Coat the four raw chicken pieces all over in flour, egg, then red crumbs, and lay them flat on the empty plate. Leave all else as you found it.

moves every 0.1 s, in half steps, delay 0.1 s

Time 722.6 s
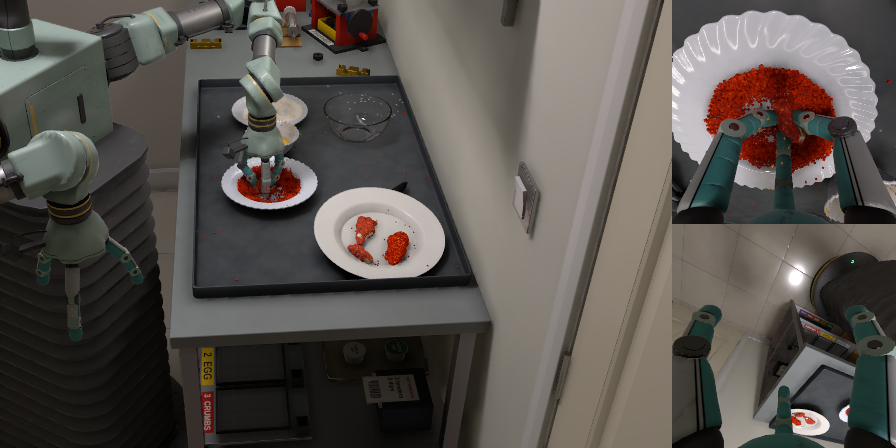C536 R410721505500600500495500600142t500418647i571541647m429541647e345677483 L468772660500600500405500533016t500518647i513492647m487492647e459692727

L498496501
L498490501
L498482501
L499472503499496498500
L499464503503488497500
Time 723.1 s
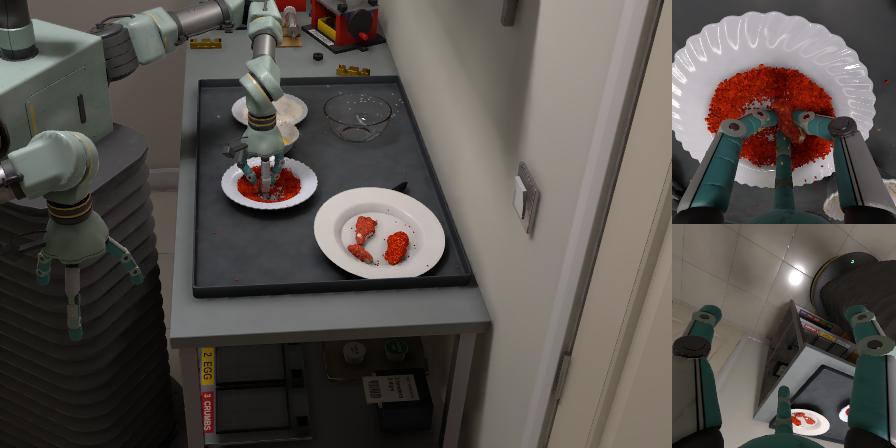C536 R410721505500600500495500600142t500418647i571541647m429541647e345677483 L468771660500600500405500533016t500518647i512492647m487492647e459692727

L500466506509466489500
L503476509519444481500
L504486513525420475500
L507492515530406469500
L508496516533396466500
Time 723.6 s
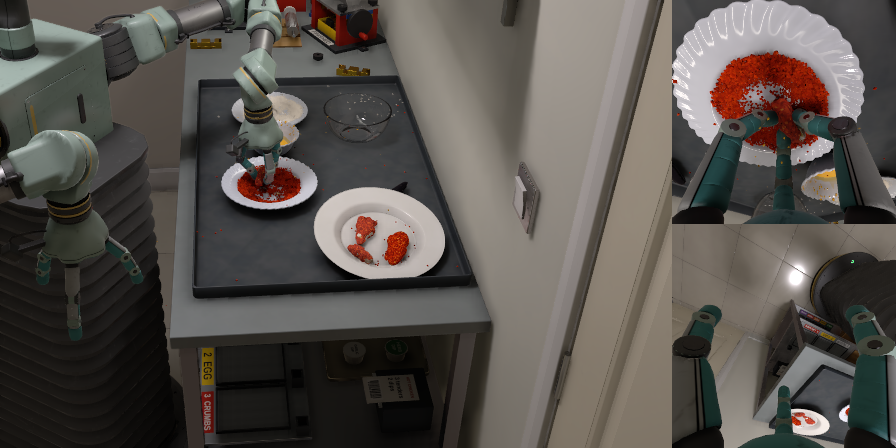C536 R410721505500600500495500600142t500418647i571541647m429541647e345677483 L468766662507599509400506508016t500518647i512492647m487492647e461690724

L508496516532394462500
L508496516529396454500
L508496516525400447500
L506496519521404438500
L506498519521406432500
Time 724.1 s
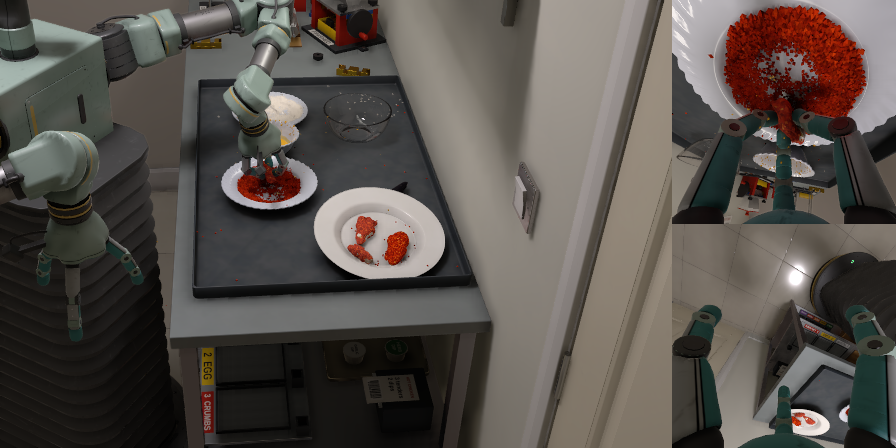C536 R410721505500600500495500600142t500418647i571541647m429541647e345677483 L471765666516591538424536446016t500518647i512492647m487492647e471688709

L506498519520408428500e535504410
L508498516519412426500e533498403
L508500516518424433500e526494413
L506502513515438444500e520496428
L503512509511460465500
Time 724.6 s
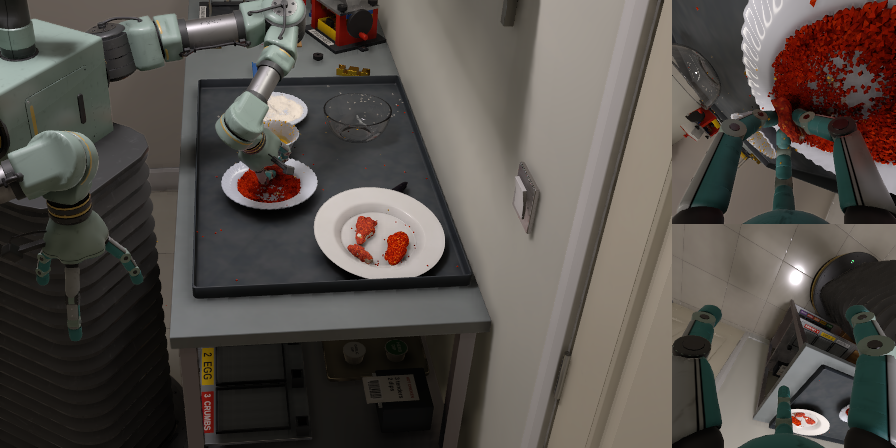C536 R410721505500600500495500600142t500418647i571541647m429541647e345677483 L473765670524574563492566426016t500518647i512492647m487492647e477689692

L502520506506478481500
L499524504
L499520498
L499510490
L500504481498500501500
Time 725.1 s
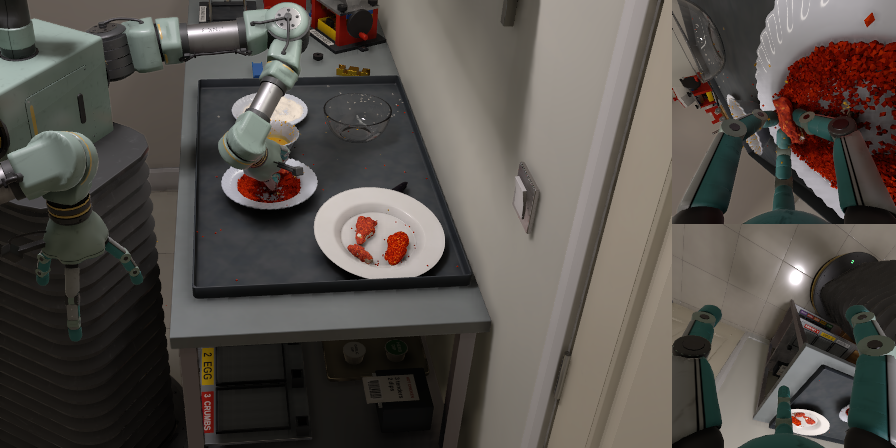C536 R410721505500600500495500600142t500418647i571541647m429541647e345677483 L473768671523566571516569430016t500518647i512492647m487492647e479691685

L500500475
L501498472
L501498477e504494467
L500498481e504492473
Le502494480
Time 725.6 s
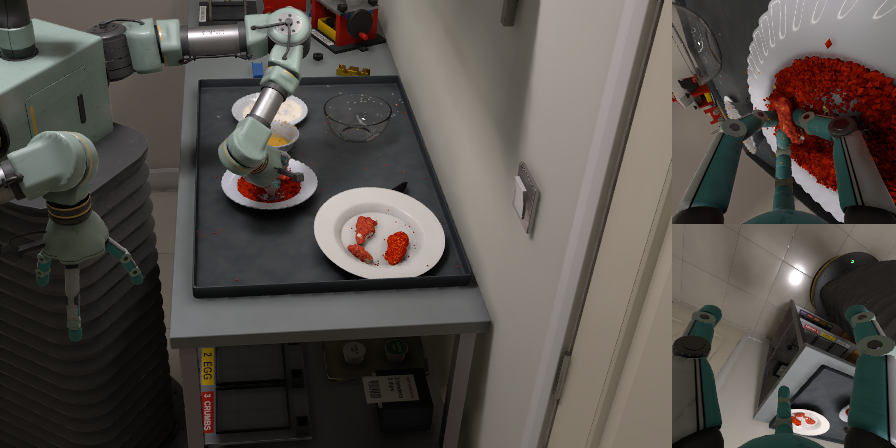C536 R410721505500600500495500600142t500418647i571541647m429541647e345677483 L474769666523567571516569429016t500518647i512492647m487492647e480692681

hold
hold
hold
hold
hold
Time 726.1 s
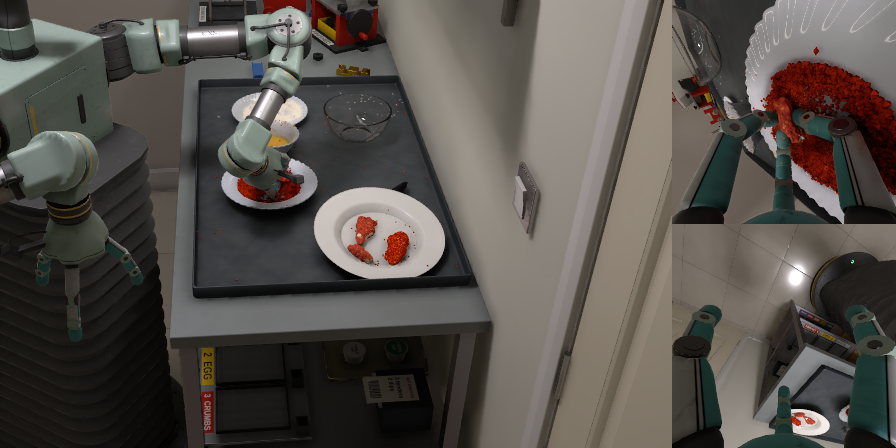C536 R410721505500600500495500600142t500418647i571541647m429541647e345677483 L474769665523567571516569429016t500518647i512492647m487492647e480691678

hold
L499498503
hold
hold
hold
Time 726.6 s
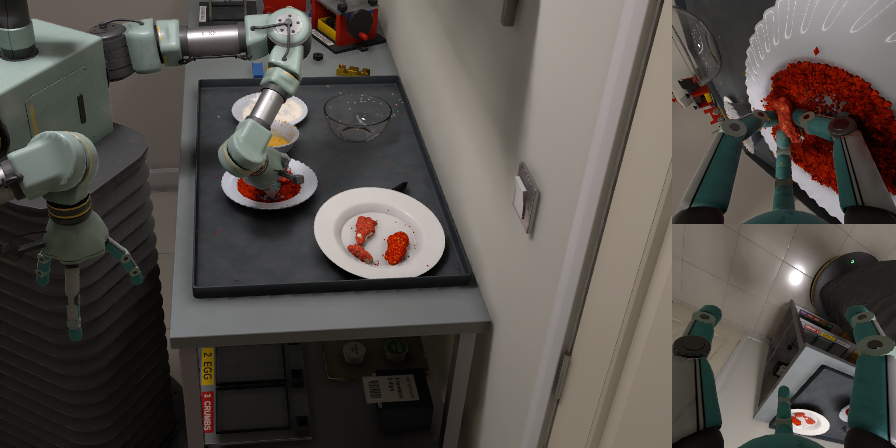C536 R410721505500600500495500600142t500418647i571541647m429541647e345677483 L474769665523567571516569429016t500518647i512492647m487492647e480691679

hold
L499492503487504506500
L499486504473512513500
L500476506448522526500
L499470511428532537500
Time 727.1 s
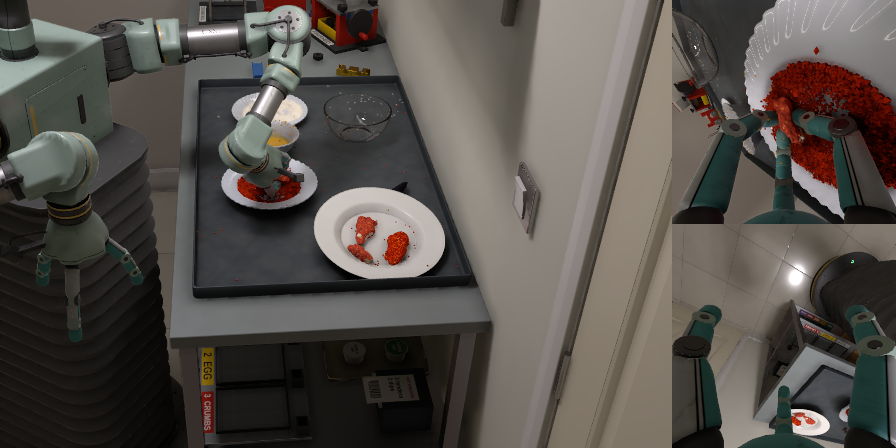C536 R410721505500600500495500600142t500418647i571541647m429541647e345677483 L474768665522571567513566426016t500518647i512492647m487492647e479690683

L500464513413538544500
L500462513410540545500
L503468509422534539500
L504474507440526529500
L503484503463516517500
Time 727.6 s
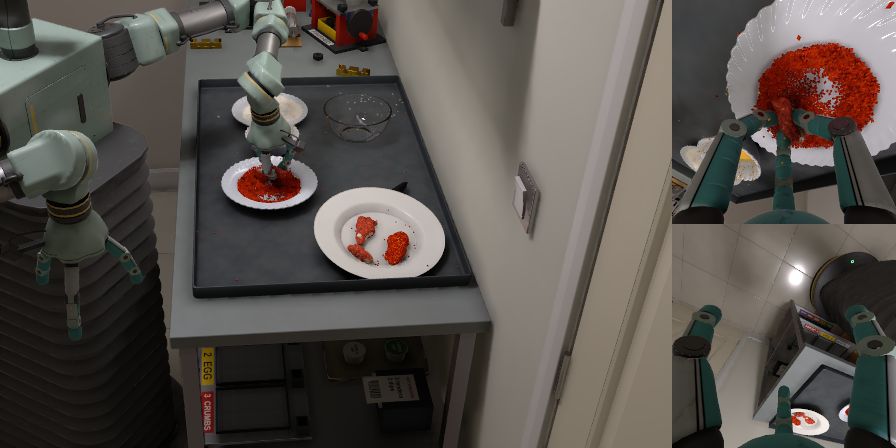C536 R410720506500600500495500600142t500418647i571541647m429541647e345677483 L473763665507598516480517404016t500518647i512492647m487492647e461691724

hold
hold
hold
hold
hold
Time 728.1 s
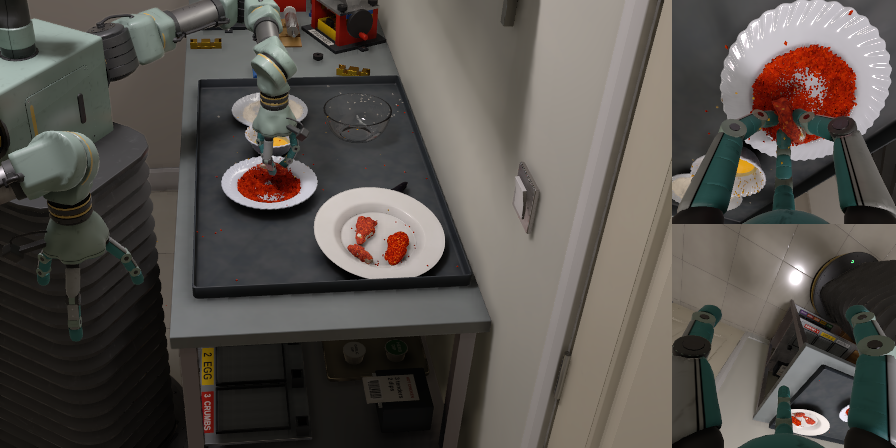C536 R411721505500600500495500600142t500418647i571541647m429541647e345677483 L474762665501600500472500404016t500518647i512492647m487492647e454693732

hold
hold
hold
hold
hold
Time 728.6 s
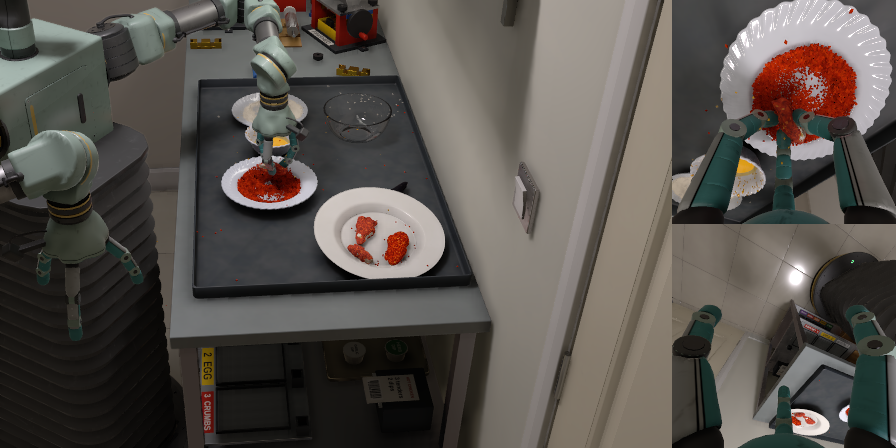C536 R410721505500600500495500600142t500418647i571541647m429541647e345677483 L474762665501600500472500404016t500518647i512492647m487492647e454693732

hold
hold
hold
hold
hold
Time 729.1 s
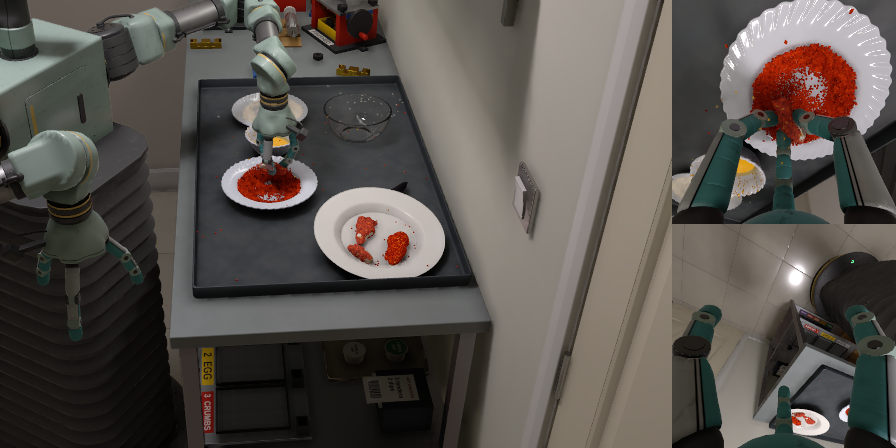C536 R410721505500600500495500600142t500418647i571541647m429541647e345677483 L474762665501600500472500404016t500518647i512492647m487492647e454693732

hold
hold
hold
hold
hold
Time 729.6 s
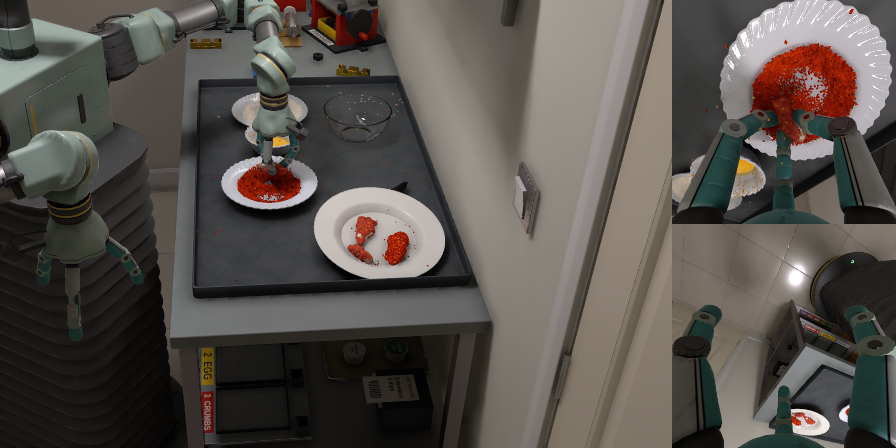C536 R410721505500600500495500600142t500418647i571541647m429541647e345677483 L474762665501600500472500404016t500518647i512492647m487492647e454693732

hold
hold
hold
hold
hold
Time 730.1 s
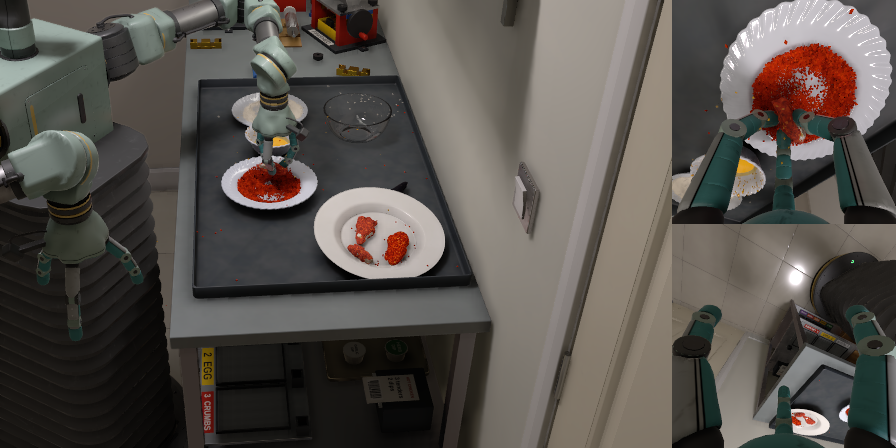C536 R410721505500600500495500600142t500418647i571541647m429541647e345677483 L474762665501600500472500404016t500518647i512492647m487492647e454693732

hold
hold
hold
hold
hold
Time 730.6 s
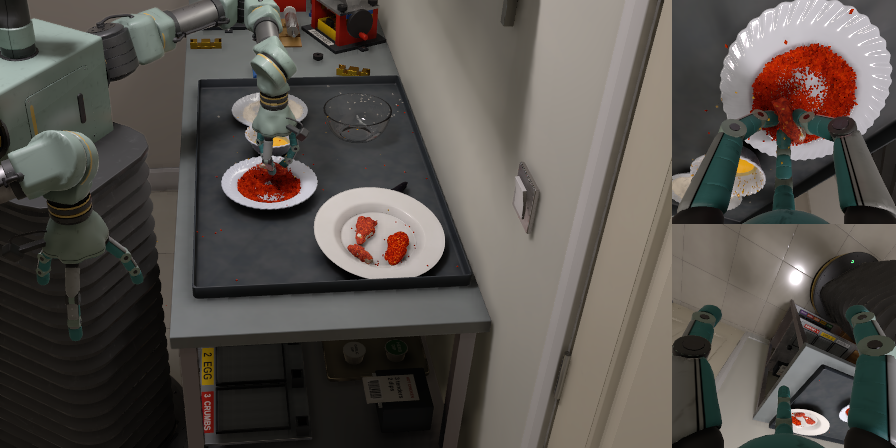C536 R410721505500600500495500600142t500418647i571541647m429541647e345677483 L474762665501600500472500404016t500518647i512492647m487492647e454693732

hold
hold
hold
hold
hold
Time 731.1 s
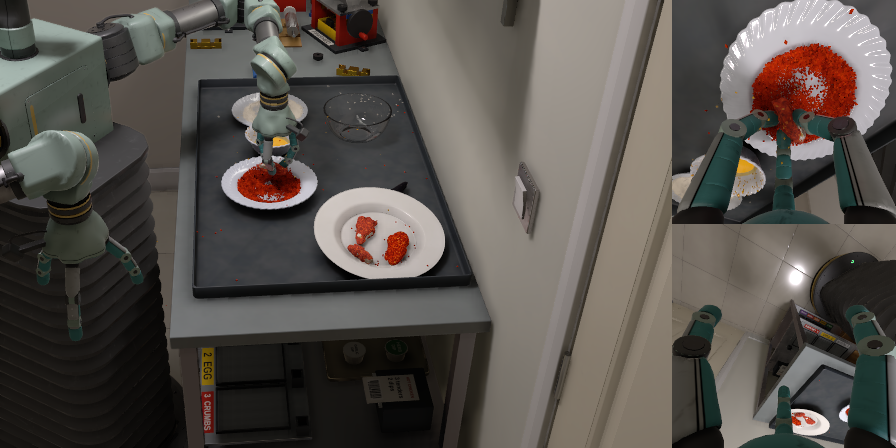C536 R410721505500600500495500600142t500418647i571541647m429541647e345677483 L474762665501600500472500404016t500518647i512492647m487492647e454693732

hold
hold
hold
hold
hold
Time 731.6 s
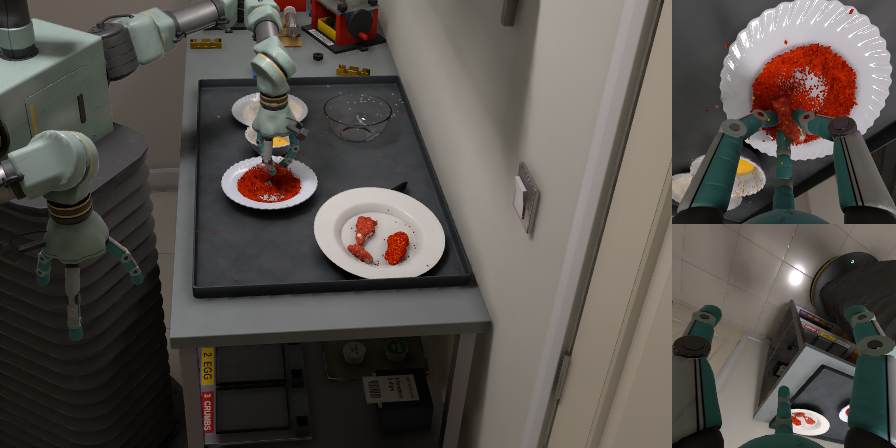C536 R410721505500600500495500600142t500418647i571541647m429541647e345677483 L474762665501600500472500404016t500518647i512492647m487492647e454693732

hold
hold
L498480501
L501462497
L519448487500502500500
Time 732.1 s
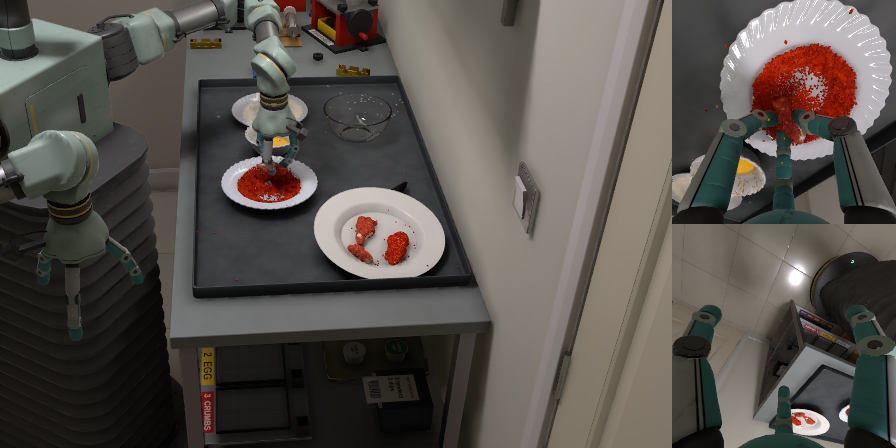C536 R410721505500600500495500600142t500418647i571541647m429541647e345677483 L474761665500600500472500404016t500518647i512492647m487492647e454693732

L542446473500504500500
L576460456500510500500
L604476438500512500500
L621490428500514500500e571474402
L628496423500514500500e569474392
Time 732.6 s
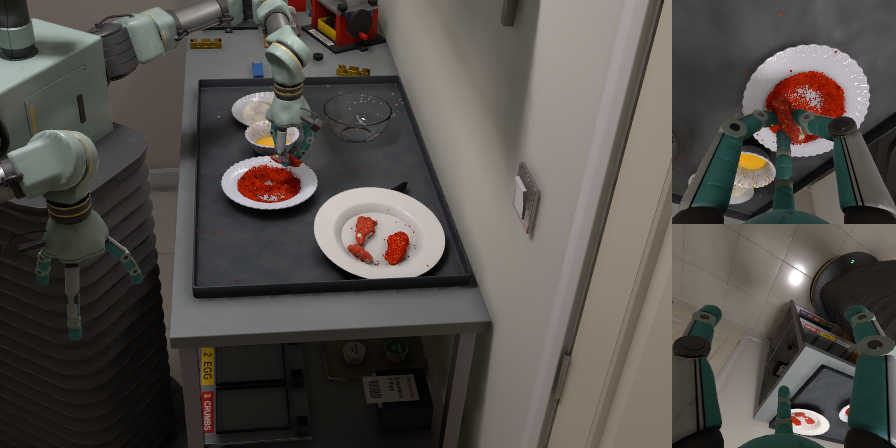C536 R410721505500600500495500600142t500418647i571541647m429541647e345677483 L484753659500600500468500405016t500518647i512492647m487492647e460689725

L630496423500516500500
L631496424499516498500
L631496424499516498500
L629498425499516498500
L625498426499514498500
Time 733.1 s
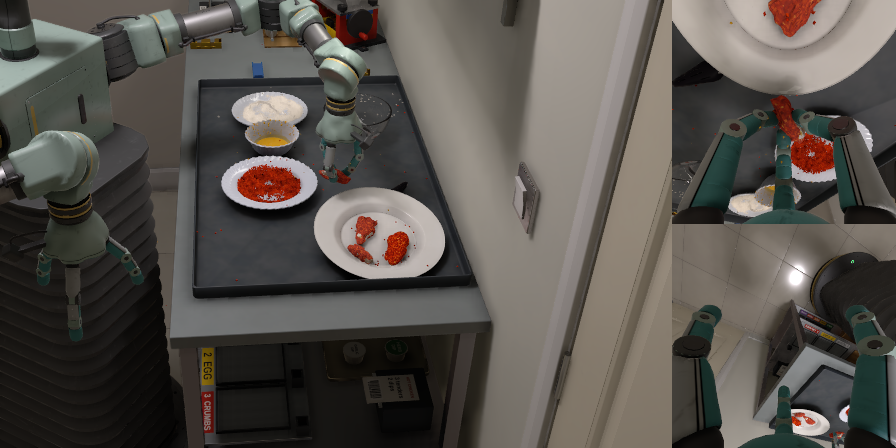C536 R410721505500600500495500600142t500418647i571541647m429541647e345677483 L510753643499600500458500409016t500518647i512492647m487492647e473685703

L620500430499514498500
L606512439499512498500
L590528449499510498500
L562544464
L535554480499504496500
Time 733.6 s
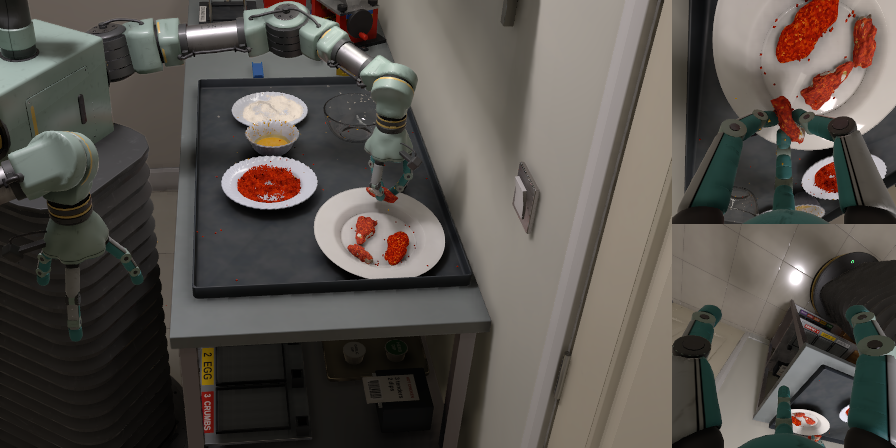C536 R410721505500600500495500600142t500418647i571541647m429541647e345677483 L534755629499600500450499413016t500518647i512492647m487492647e480688674

L516550492
L509542497
L508530497
L507520496
Lt500497499i497503498m503502498
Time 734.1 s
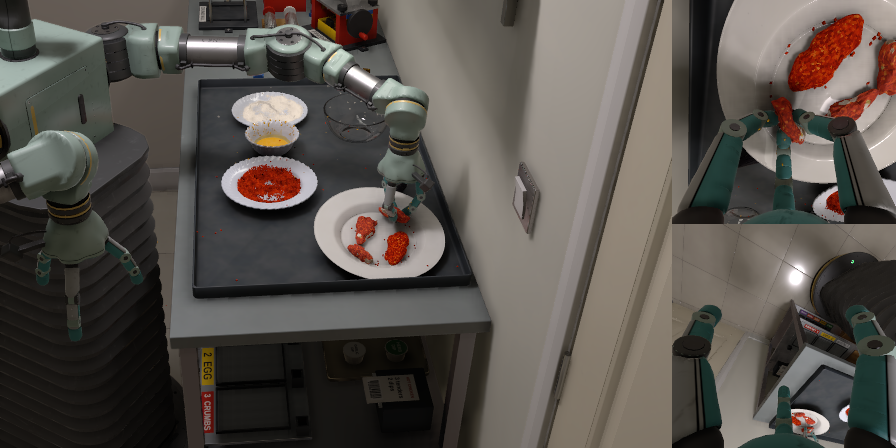C536 R410721505500600500495500600142t500418647i571541647m429541647e345677483 L540764626500600500448500414016t500518647i512492647m487492647e481695665

L500500500t500502499i504499499m497499499
Lt500507500i510496500m491495500
Lt500507499i510495499m491495500
Lt500506499i509496499m492496500
Lt500502500i504498500m496498500
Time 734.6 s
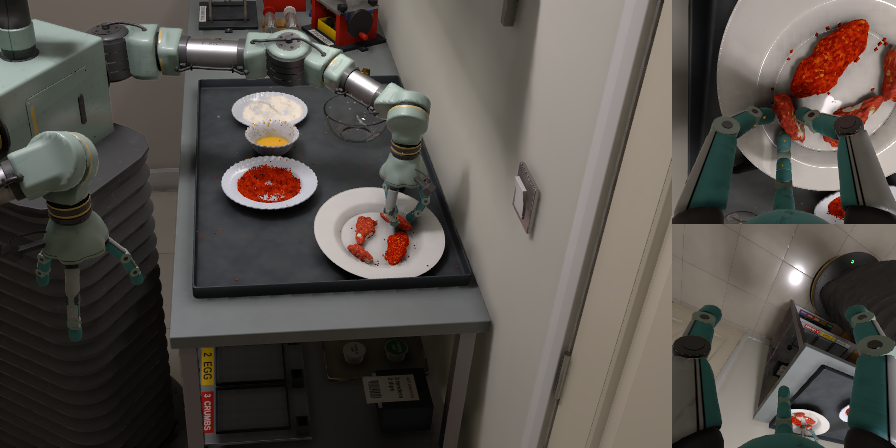C536 R410721505500600500495500600142t500418647i571541647m429541647e345677483 L540766625500600500448500414030t500525647i519489647m480488647e481696664

hold
hold
hold
hold
L494496502
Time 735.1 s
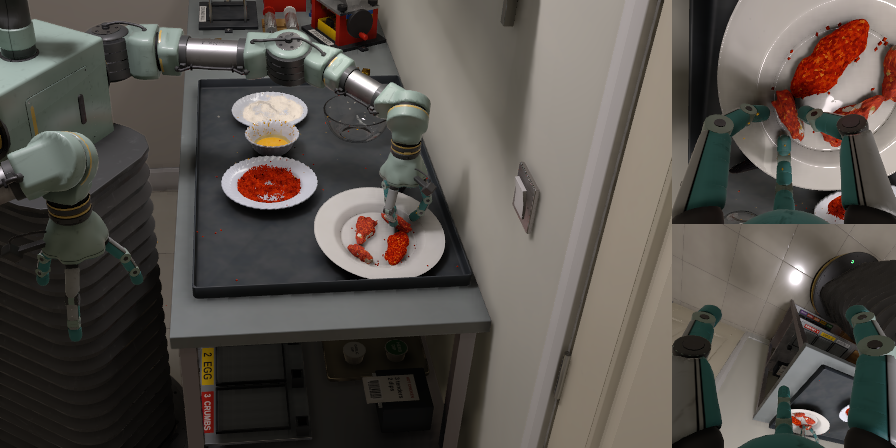C536 R410721505500600500495500600142t500418647i571541647m429541647e345677483 L540766625500600500449500414037t500527647i523487647m477487646e481696664

hold
hold
hold
hold
L495484504
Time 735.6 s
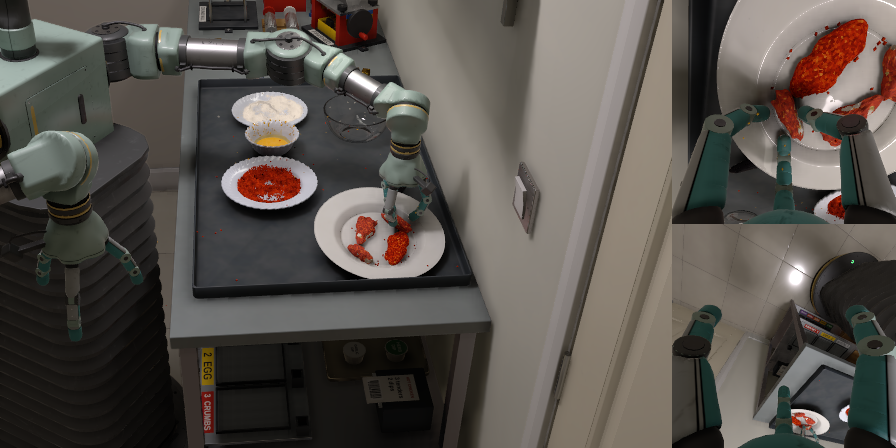C536 R410721505500600500495500600142t500418647i571541647m429541647e345677483 L540765625500600500448500414037t500527647i523487647m477487646e481696664

L492464503t500504500i503498500m496498500
L478426503t500513500i511494500m489494500
L456396502t500520500i518490500m483490500
L425386504t500525500i522487500m478487500
L396396505t500519500i518489500m482489500
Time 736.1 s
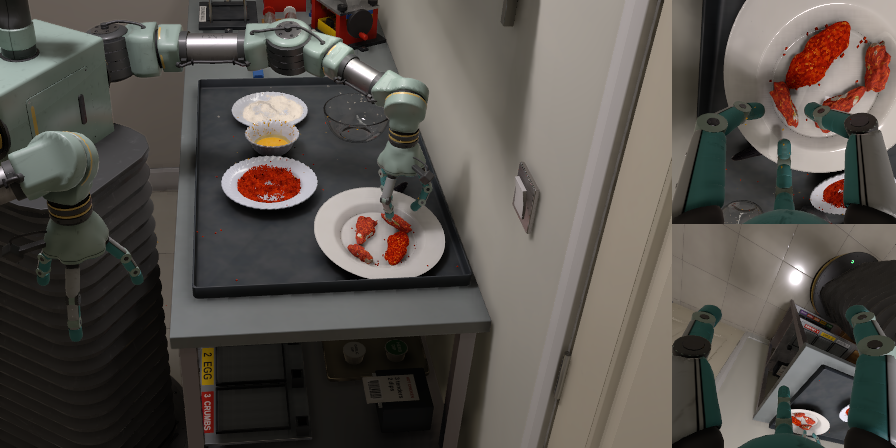C536 R410721505500600500495500600142t500418647i571541647m429541647e345677483 L538757625501600500448500414059t500539647i532482647m468482647e480690668

L377410505
L368418504501500502500
L367424505
L370428503
L391440503
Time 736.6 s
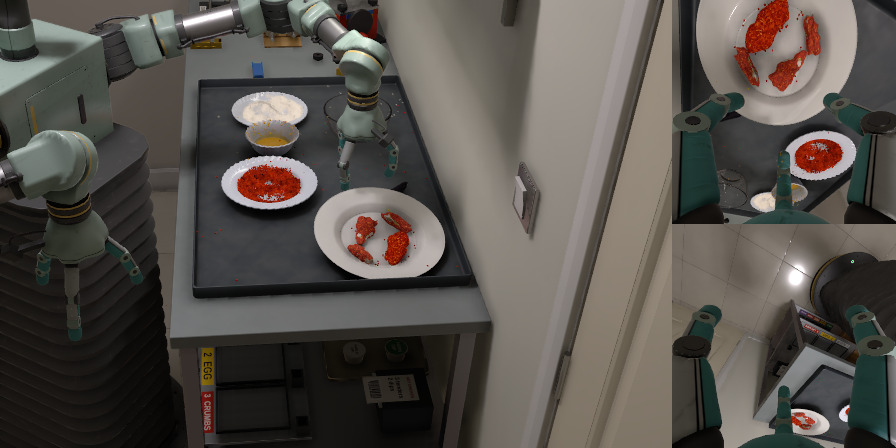C536 R410721505500600500495500600142t500418647i571541647m429541647e345677483 L516738626501600500448500414099t500557647i550471647m450471647e476676686

L418454502
L450472502
hold
hold
hold
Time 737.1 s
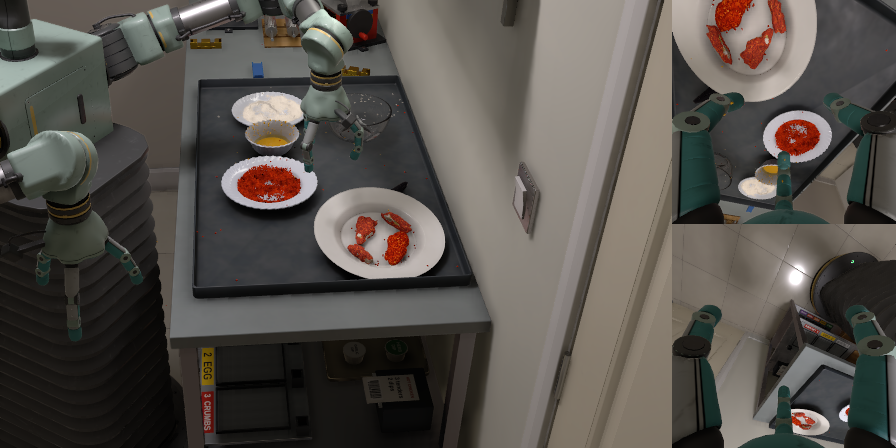C536 R410721505500600500495500600142t500418647i571541647m429541647e345677483 L500730626501600500448500414099t500557647i550471647m450471647e473671692

hold
hold
hold
hold
L500498500
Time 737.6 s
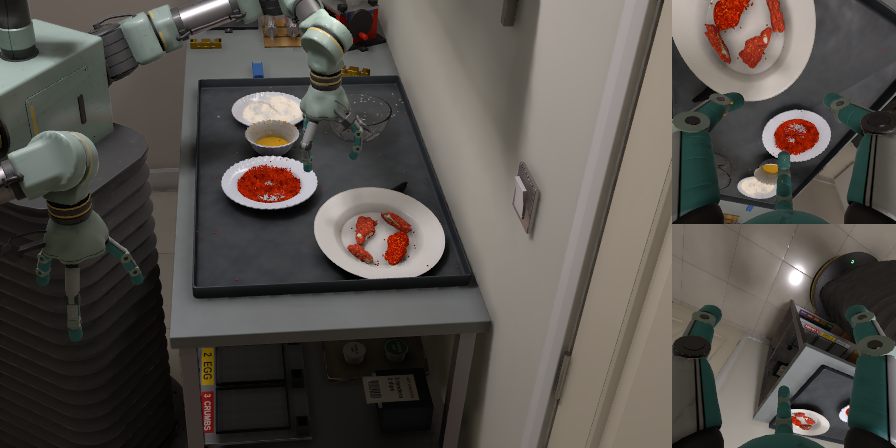C536 R410721505500600500495500600142t500418647i571541647m429541647e345677483 L500730626500600500448500414099t500557647i550471647m450471647e473671692

hold
hold
hold
hold
hold
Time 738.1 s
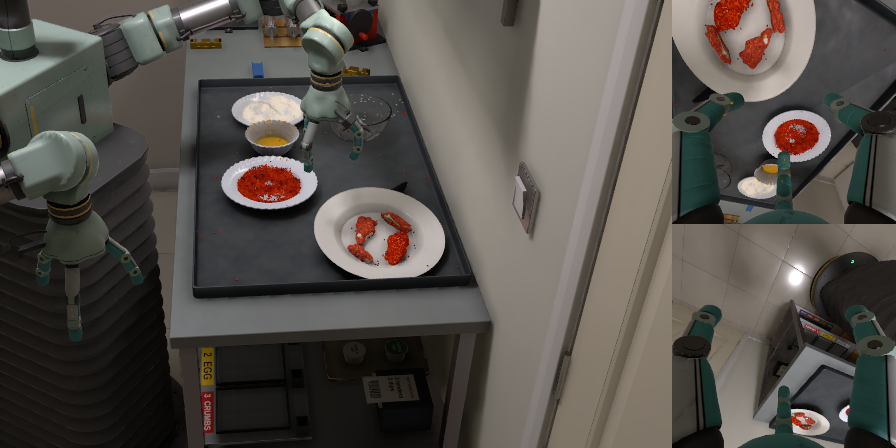C536 R410721505500600500495500600142t500418647i571541647m429541647e345677483 L500730626500600500448500414099t500557647i550471647m450471647e473671692

hold
hold
hold
hold
hold
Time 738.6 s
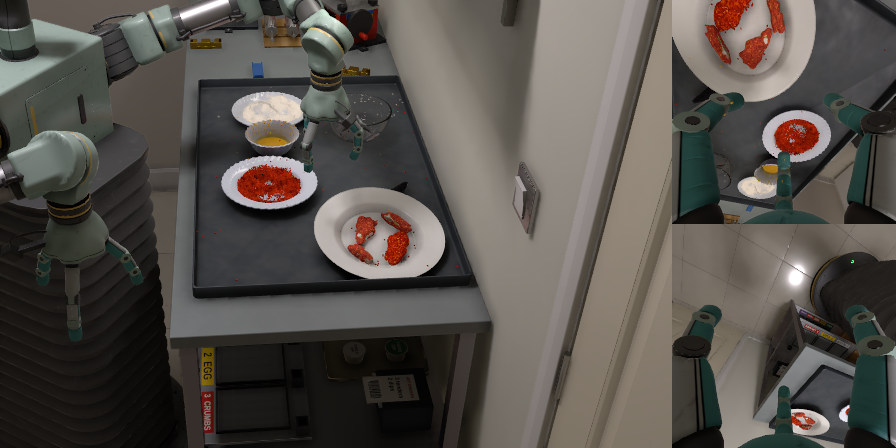C536 R410721505500600500495500600142t500418647i571541647m429541647e345677483 L500730626500600500448500414099t500557647i550471647m450471647e473671692

hold
hold
hold
hold
hold
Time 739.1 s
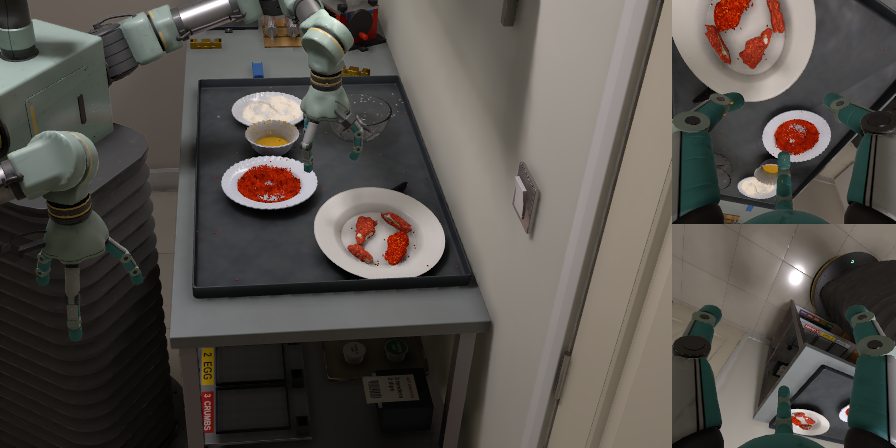C536 R410721505500600500495500600142t500418647i571541647m429541647e345677483 L500730626500600500448500414099t500557647i550471647m450471647e473671692

hold
hold
hold
hold
hold
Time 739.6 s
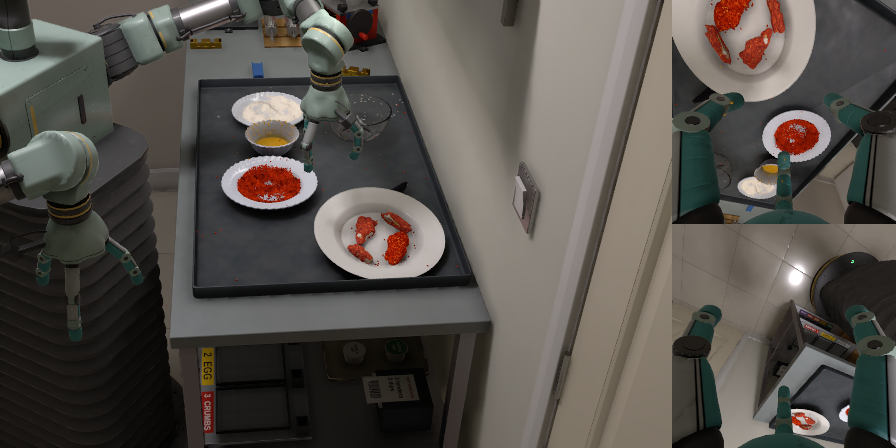C536 R410721505500600500495500600142t500418647i571541647m429541647e345677483 L500730626500600500448500414099t500557647i550471647m450471647e473671692

hold
hold
hold
hold
hold
